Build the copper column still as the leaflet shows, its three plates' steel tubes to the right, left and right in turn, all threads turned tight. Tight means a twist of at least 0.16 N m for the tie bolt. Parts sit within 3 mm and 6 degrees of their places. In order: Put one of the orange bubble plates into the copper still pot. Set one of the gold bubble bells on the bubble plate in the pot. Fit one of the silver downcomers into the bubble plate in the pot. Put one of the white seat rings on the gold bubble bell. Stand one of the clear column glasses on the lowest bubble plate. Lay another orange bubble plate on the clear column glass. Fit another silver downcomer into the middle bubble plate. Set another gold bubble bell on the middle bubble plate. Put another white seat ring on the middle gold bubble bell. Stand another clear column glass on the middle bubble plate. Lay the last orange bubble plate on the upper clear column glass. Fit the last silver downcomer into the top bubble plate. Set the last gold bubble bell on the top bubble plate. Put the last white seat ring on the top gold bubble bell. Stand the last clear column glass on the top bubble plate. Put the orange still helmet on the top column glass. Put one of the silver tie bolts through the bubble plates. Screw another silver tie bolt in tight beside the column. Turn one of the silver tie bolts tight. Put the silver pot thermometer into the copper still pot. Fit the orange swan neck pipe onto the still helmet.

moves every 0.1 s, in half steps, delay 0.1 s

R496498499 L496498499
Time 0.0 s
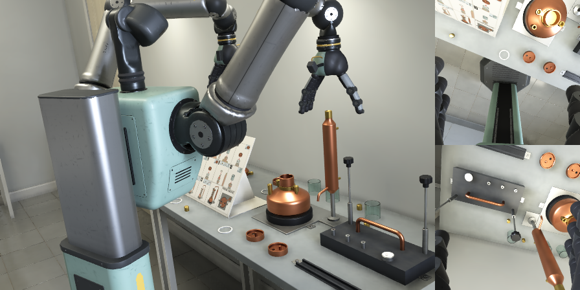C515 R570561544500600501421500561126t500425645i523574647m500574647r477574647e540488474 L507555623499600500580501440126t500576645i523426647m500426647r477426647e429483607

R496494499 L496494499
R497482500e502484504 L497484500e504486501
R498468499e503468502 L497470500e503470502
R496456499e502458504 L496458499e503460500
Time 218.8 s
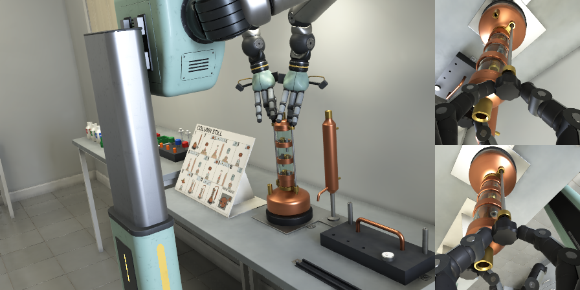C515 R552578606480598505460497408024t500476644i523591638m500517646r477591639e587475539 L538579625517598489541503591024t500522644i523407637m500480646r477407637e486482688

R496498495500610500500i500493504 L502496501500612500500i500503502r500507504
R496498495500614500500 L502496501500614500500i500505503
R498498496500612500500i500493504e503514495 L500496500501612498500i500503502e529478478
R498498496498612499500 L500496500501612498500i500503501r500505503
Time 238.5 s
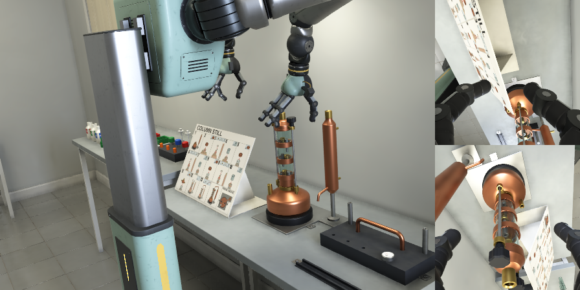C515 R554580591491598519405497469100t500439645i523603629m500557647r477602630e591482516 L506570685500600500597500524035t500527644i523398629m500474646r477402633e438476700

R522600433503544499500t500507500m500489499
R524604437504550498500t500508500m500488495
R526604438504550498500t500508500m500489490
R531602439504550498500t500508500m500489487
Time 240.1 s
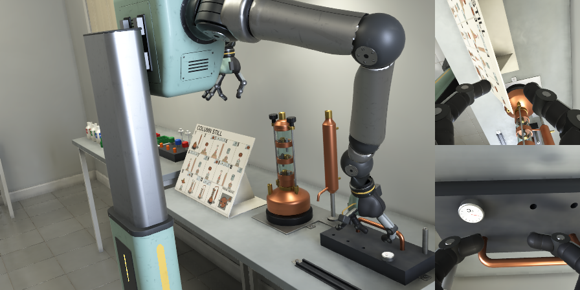C515 R593648524523596517442499581042t500468630i523599632m500528631r477602629e573516466 L506570685500600500597500524035t500527644i523398629m500474646r477402633e438476700

R515510474m500501500
R507504490
Ri500502498
hold
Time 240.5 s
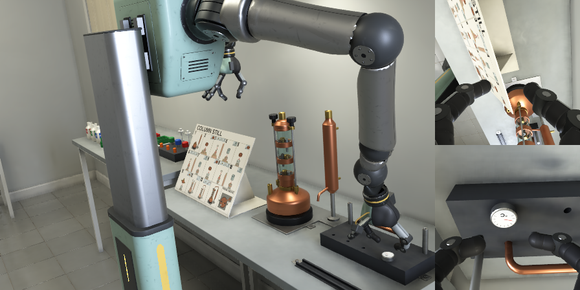C515 R597650517524596518442499581042t500469629i523598633m500529631r477602629e572516464 L506570685500600500597500524035t500527644i523398629m500474646r477402633e438476700

hold
Ri500502498
hold
R496498502i500503497
Ri500505496
hold
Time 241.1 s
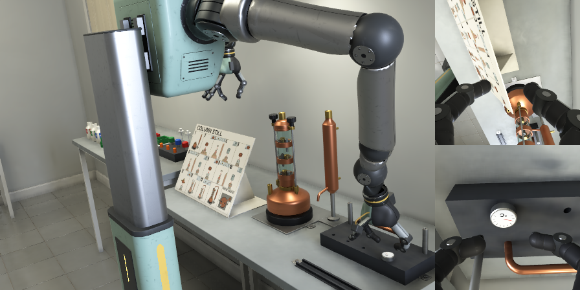C515 R597650517524596518442500581042t500469629i523595636m500529631r477602629e572516464 L506570685500600500597500524035t500527644i523398629m500474646r477402633e438476700

Ri500504496
Ri500504496
R498500499i500504496
R498508496
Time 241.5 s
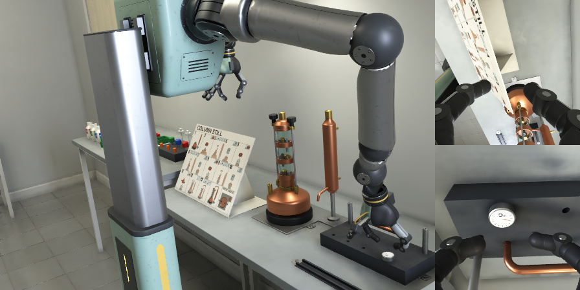C515 R597650518524596518442500581042t500469629i523599632m500529631r477602629e572516465 L506570685500600500597500524035t500527644i523398629m500474646r477402633e438476700

R499518494
R497526493
R499530494
R499524497
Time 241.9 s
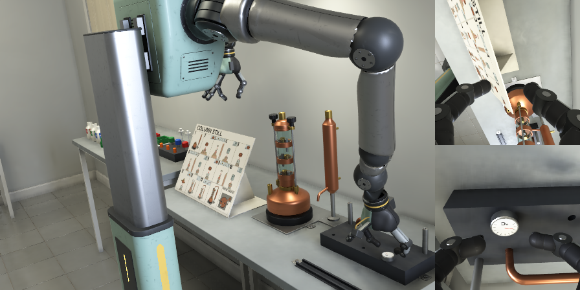C515 R597654517524596518442500581042t500469629i523602629m500529631r477602629e572519466 L506570685500600500597500524035t500527644i523398629m500474646r477402633e438476700

R498516499
hold
hold
R498498499
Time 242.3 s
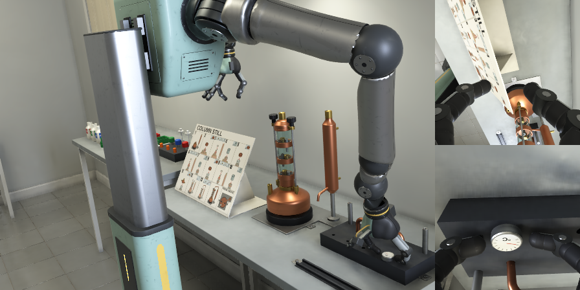C515 R597658516524596518441500581042t500469629i523602629m500529631r477602629e573521468 L506570685500600500597500524035t500527644i523398629m500474646r477402633e438476700

hold
Rt500502501m500499500
Rt500505501m500495500
R498498499498500499500t500506500
Rm500495500
R499498502500500500500t500503500m500495500
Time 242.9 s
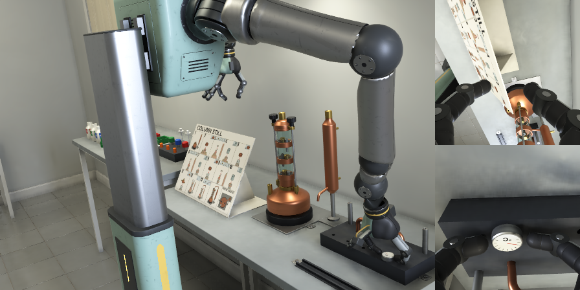C515 R597658516524596517441500581035t500473629i523602629m500526631r477602629e573521468 L506570685500600500597500524035t500527644i523398629m500474646r477402633e438476700

Rt500502500m500495500
Rt500502500m500495500
Rt500500499i500500501m500497499r500500501
R498500499t500502498i500497503m500494497r500497503
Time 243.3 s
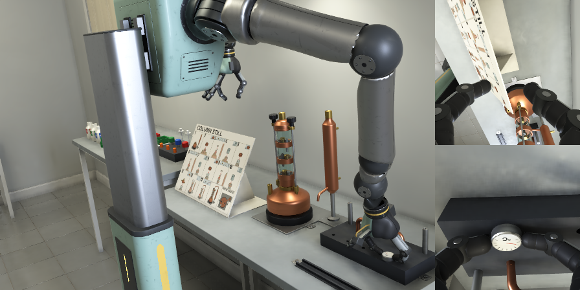C515 R597658517524596517441500581028t500475630i523603629m500521631r477602629e573521468 L506570685500600500597500524035t500527644i523398629m500474646r477402633e438476700

Rt500505497i500494505m500490495r500494505
R498498499i500494505r500494505
R498486499t500507498i500494505m500490496r500494505
R498470499i500494505r500494505
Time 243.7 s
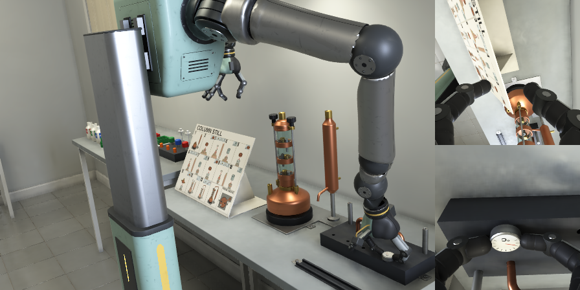C515 R597658516524596517441500581026t500475628i523597633m500519630r477597634e573522468 L506570685500600500597500524035t500527644i523398629m500474646r477402633e438476700

R497458501i500493505m500490496r500493505
R495454504t500507497i500493505r500493505
R482452520i500493504r500493504e499474487
R465452535i500494504r500494504
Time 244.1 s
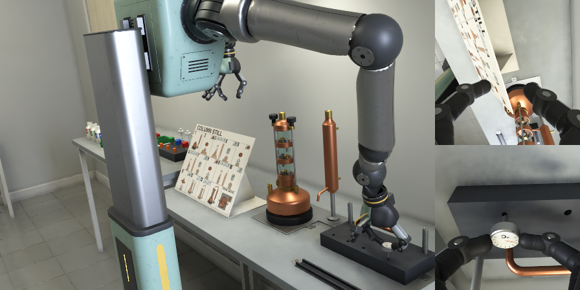C515 R596649517524596517442500581025t500476629i523590639m500519630r477590639e571517464 L506570685500600500597500524035t500527644i523398629m500474646r477402633e438476700

R448452554
R434452571i500495502r500495502
R423454581i500498501r500498501
R422458583e527514542
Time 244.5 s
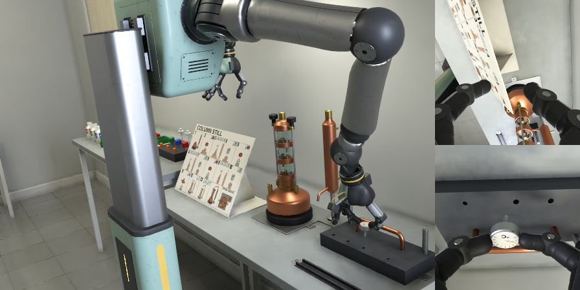C515 R584639530524596517442500581025t500476629i523583643m500519630r477583643e572514463 L506570685500600500597500524035t500527644i523398629m500474646r477402633e438476700

R418460585i500497501r500497501e534520561
R418462585i500497501r500497501e539526576
R418468585
R419470588500498500500i500497501r500497501
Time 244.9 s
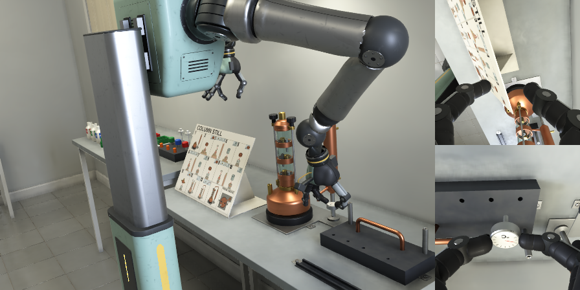C515 R567631549524596517442500581025t500476629i523580644m500519630r477580644e579518475 L506570685500600500597500524035t500527644i523398629m500474646r477402633e438476700

R417472589
R420474589e518550665
R421476592e503546686
R426480595e486532692
